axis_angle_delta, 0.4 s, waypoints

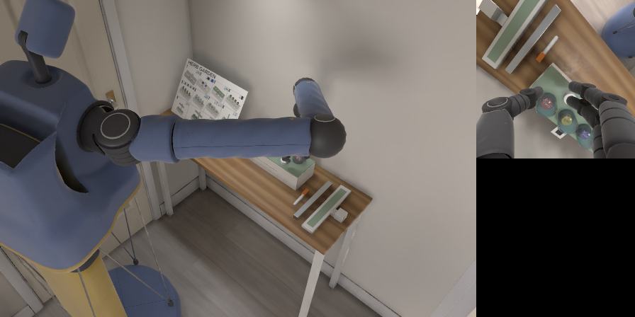R 670 -577 173, 1 0 -100, -42 91 0, 44, tips 0 -34 177, 15 33 178, -15 32 178. Base. Camera -536 -935 1441, 61 32 -72, 47 -88 0

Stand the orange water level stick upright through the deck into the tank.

position: -1.6 -4.2 -0.3; rotation: -0.01 0.00 1.00 17.6; gripper: 4.5; thumb: 0.0 0.0 0.0; index: 0.0 0.1 0.0; middle: 0.0 0.1 0.0
base: 0.0 0.0 0.0
